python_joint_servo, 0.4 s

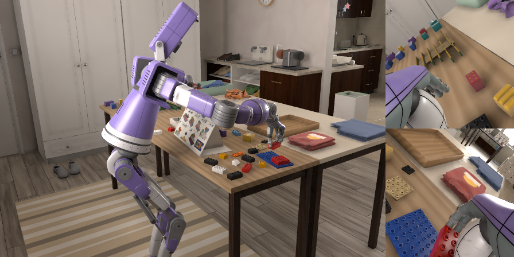R joints 86 55 -74 90 72 -47 5, 576 -234 896, 0 0 -100, 87 50 0, 58, tips 15 11 124, 24 84 126, 6 84 125, -10 43 56. L joints 102 80 -104 66 59 -69 102, 376 702 888, 0 0 -100, 21 -98 0, 96, tips 15 12 123, 21 -106 124, 4 -106 125, -13 -107 122. Torso joints 451. Base. Camera -259 -1685 1498, 26 92 -30, 96 -29 -3
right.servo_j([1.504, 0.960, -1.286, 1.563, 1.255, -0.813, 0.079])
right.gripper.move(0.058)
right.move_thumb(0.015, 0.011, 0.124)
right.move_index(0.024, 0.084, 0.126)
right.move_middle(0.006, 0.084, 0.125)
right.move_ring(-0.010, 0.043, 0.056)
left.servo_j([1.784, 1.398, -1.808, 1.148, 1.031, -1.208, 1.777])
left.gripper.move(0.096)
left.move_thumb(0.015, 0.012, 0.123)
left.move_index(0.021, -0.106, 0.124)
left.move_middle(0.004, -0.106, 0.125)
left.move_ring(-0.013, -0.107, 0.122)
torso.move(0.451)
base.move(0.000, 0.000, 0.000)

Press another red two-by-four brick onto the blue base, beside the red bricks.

right.servo_j([1.505, 0.962, -1.286, 1.568, 1.251, -0.816, 0.085])
right.gripper.move(0.043)
right.move_thumb(0.017, 0.038, 0.119)
right.move_index(0.022, 0.070, 0.125)
right.move_middle(0.006, 0.070, 0.122)
left.servo_j([1.784, 1.402, -1.808, 1.151, 1.031, -1.205, 1.777])
base.move(-0.001, 0.001, -0.004)
